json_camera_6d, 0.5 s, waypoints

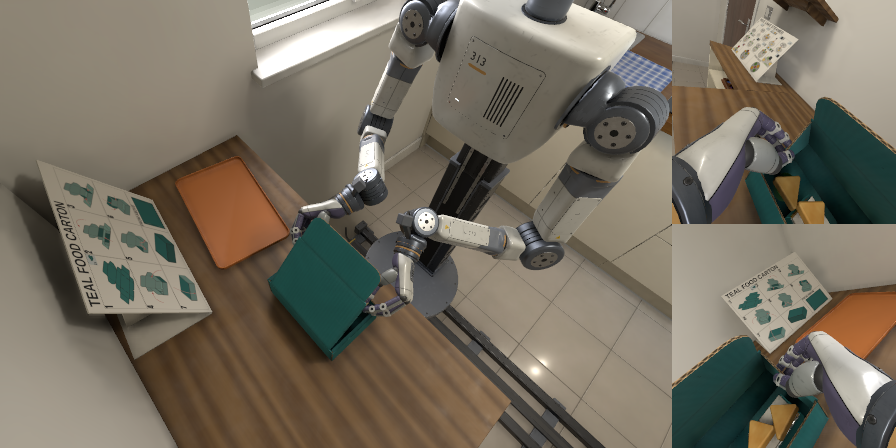R -81 54 811, -34 93 -9, -93 -33 12, 0, tips 17 40 124, 21 56 125, 4 53 125, -12 52 121, -27 52 109. L 70 179 744, -82 55 14, -42 -76 49, 0, tips 16 -39 124, 21 -55 125, 4 -51 125, -12 -48 121, -28 -50 109. Base. Camera 1724, 4 -54 -84
{"right": {"position": [-0.081, 0.054, 0.811], "rotation": [-0.085, -0.131, -0.988, -0.935, -0.333, 0.124], "gripper": 0.000, "thumb": [0.017, 0.040, 0.124], "index": [0.021, 0.056, 0.125], "middle": [0.004, 0.053, 0.125], "ring": [-0.012, 0.052, 0.121], "little": [-0.027, 0.052, 0.109]}, "left": {"position": [0.070, 0.179, 0.744], "rotation": [-0.378, -0.348, -0.858, -0.423, -0.759, 0.495], "gripper": 0.000, "thumb": [0.016, -0.039, 0.124], "index": [0.021, -0.055, 0.125], "middle": [0.004, -0.051, 0.125], "ring": [-0.012, -0.048, 0.121], "little": [-0.028, -0.050, 0.109]}, "base": [0.000, 0.000, 0.000]}

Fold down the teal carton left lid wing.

{"right": {"position": [-0.071, 0.038, 0.822], "rotation": [-0.057, -0.107, -0.993, -0.960, -0.269, 0.084], "gripper": 0.028, "thumb": [0.016, 0.022, 0.124], "index": [0.021, 0.073, 0.125], "middle": [0.004, 0.070, 0.125], "ring": [-0.012, 0.066, 0.121], "little": [-0.028, 0.070, 0.109]}, "left": {"position": [0.068, 0.179, 0.746], "rotation": [-0.385, -0.344, -0.856, -0.416, -0.763, 0.494], "gripper": 0.001, "thumb": [0.016, -0.054, 0.119], "index": [0.020, -0.043, 0.121], "middle": [0.004, -0.049, 0.124], "ring": [-0.012, -0.048, 0.121], "little": [-0.028, -0.050, 0.109]}, "base": [0.000, 0.000, 0.000]}
